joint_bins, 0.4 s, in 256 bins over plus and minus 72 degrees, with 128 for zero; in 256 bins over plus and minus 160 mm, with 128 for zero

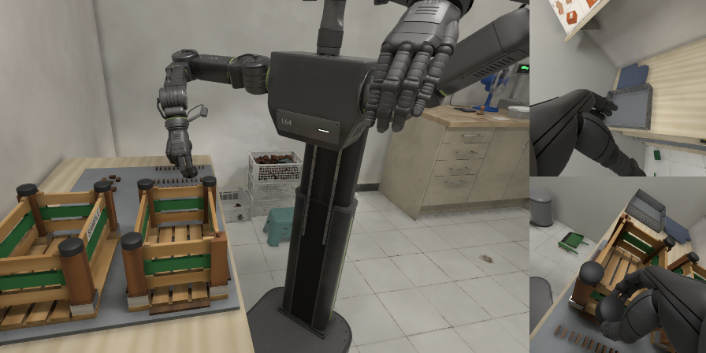R joints 71 93 -87 138 86 -52 5, 319 -257 205, -25 1 -97, 73 66 -18, 34, tips 13 17 104, 21 64 105, 5 63 105, -8 36 47, -18 34 43. L joints -13 128 33 108 107 -62 39, 490 287 499, 0 0 -100, -100 0 0, 81, tips 13 10 103, 18 -89 104, 3 -90 105, -11 -90 102, -24 -88 86. Torso joints 837. Base. Camera 857 371 570, -75 -51 -42, -58 81 7

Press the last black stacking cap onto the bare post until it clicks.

138 94 130 128 100 110 192 59 128 128 128 128 128 128 128 128 128 128 128 128 128 128 128 128 128 128 128 128 128 128 255 128 128 128 128 128 128 128 128 128 128 128 128 128 128 128 128 128 128 128
